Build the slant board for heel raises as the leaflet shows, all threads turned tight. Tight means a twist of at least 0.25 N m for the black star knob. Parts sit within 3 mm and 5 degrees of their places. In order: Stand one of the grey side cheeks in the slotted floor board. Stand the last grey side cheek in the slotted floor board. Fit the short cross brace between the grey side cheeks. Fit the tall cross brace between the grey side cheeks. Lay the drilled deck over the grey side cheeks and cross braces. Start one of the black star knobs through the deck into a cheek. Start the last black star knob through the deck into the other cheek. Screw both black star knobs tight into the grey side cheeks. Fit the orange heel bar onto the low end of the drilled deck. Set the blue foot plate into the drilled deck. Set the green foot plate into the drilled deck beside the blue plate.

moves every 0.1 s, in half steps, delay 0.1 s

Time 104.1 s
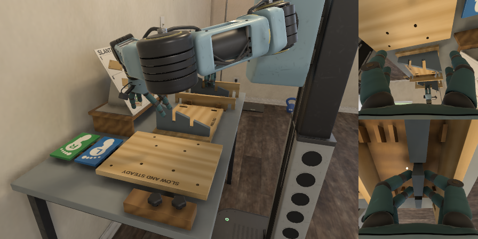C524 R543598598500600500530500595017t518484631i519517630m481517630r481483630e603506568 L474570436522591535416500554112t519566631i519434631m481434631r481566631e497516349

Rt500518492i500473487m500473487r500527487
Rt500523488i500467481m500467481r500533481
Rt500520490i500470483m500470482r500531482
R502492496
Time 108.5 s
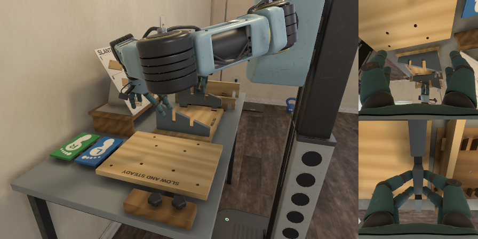C524 R523591546490599503529501596011t518486629i519514630m481514630r481486630e598511569 L474570436522591535416500554112t519566631i519434631m481434631r481566631e497516349

R503512499t500518492m500469482r500531482
R503514499
R501518498
R501522498
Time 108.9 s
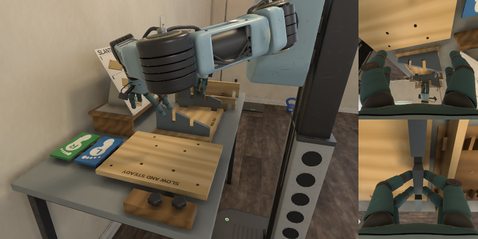C524 R524593546490599503529501596011t518486629i519514630m481514630r481486630e597512569 L474570436522591535416500554112t519566631i519434631m481434631r481566631e497516349

R501522498
R504518497
R504510497
hold
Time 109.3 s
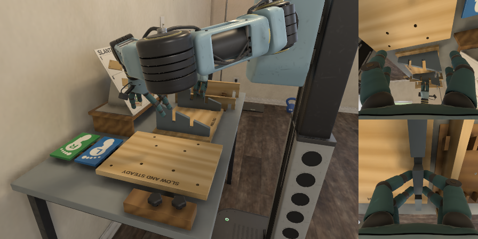C524 R524596546490599503529501596011t518486629i519514629m481514630r481486630e596513569 L475570436522591535416500554112t519566631i519434631m481434631r481566631e497516349

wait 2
Rt500509497i500484493m500483493r500517493
R502498501t500499500i500499500m500501500r500499500
R502494501t500498500i500502500m500502500r500498500
R503484499t500496500i500504500m500504500r500496500
R504458497t500494500i500507500m500507500r500494500
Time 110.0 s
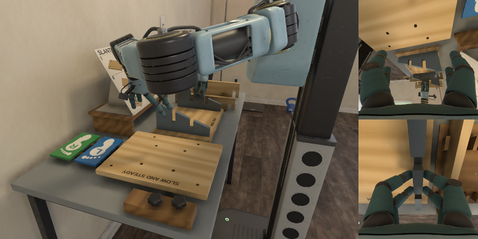C524 R524596546489599503529500596015t518484630i519515630m481516630r481484630e596513569 L474570436522591535416500554112t519566631i519434631m481434631r481566631e497516349

R508434502501500498500t500493501i500507501m500507501r500493501
R518428530499500493500
R528442566498502487500
R538480596495502484500m500502500
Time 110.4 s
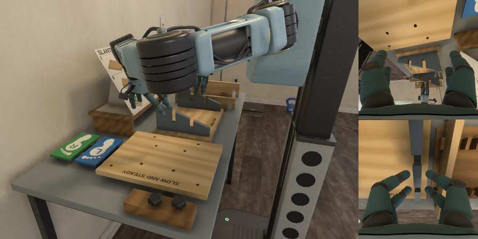C524 R525589547490599503529500596028t518477630i519522630m481522631r481477631e599510569 L474570436522591535416500554112t519566631i519434631m481434631r481566631e497516349

R546520607495502484500i500501500
R539556588
R528572557i500501500
R516560525
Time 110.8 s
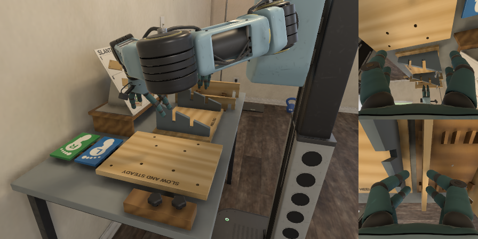C524 R531589562499600500530500595031t518476631i519523631m481524631r481476631e603506568 L474570436522591535416500554112t519566631i519434631m481434631r481566631e497516349

hold
hold
hold
hold
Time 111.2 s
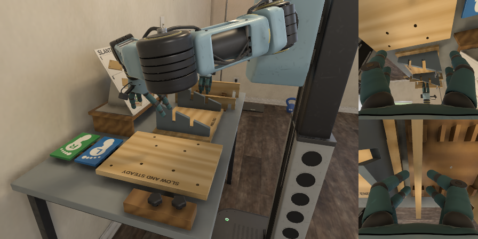C524 R532596565499600500530500595031t518476631i519524631m481524631r481476631e602508568 L474570436522591535416500554112t519566631i519434631m481434631r481566631e497516349

R501518498501500498500
R498538499
R498550499499500497500
R499550497
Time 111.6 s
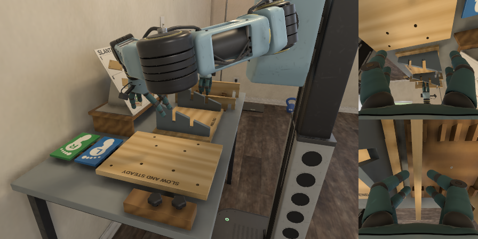C524 R533599565500600500530500595031t518476631i519524631m481524631r481476631e601509569 L475570436522591535416500554112t519566631i519434631m481434631r481566631e497516349

R501534498
hold
hold
R501500498
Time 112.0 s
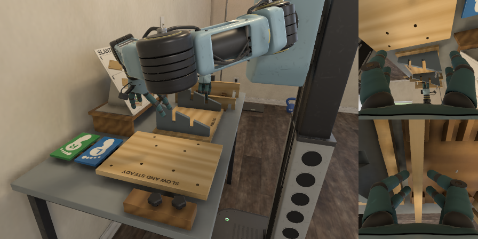C524 R532605565501600500530500595031t518476631i519524631m481524631r481476631e599512569 L474570436522591535416500554112t519566631i519434631m481434631r481566631e497516349

hold
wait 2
Rt500505500i500495500m500494500r500505500
Rt500510500i500490500m500490500
Rt500507500i500494500m500495500r500506500
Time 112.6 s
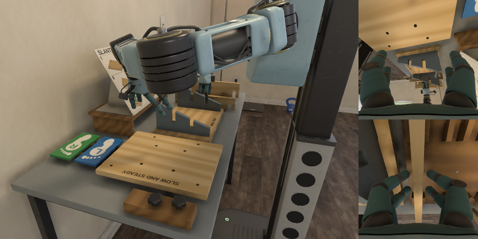C524 R532605565501600500530500595027t518479631i519522631m481522631r481478631e599512569 L474570436522591535416500554112t519566631i519434631m481434631r481566631e497516349

Rt500504500i500496500m500495500r500506500
Rt500499500m500499500r500503500
Rt500508497i500487495m500487495r500512495
Rt500516493i500476488m500476488r500523488
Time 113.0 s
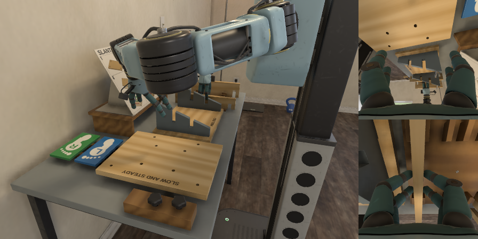C524 R532605565501600500530500595017t518483631i519516631m481516631r481483631e599512569 L474570436522591535416500554112t519566631i519434631m481434631r481566631e497516349

Rt500521489i500469482m500469482r500531482
R501492498t500520491i500471484r500529484
R501462498t500519491i500471484r500529484
R501426498i500470483
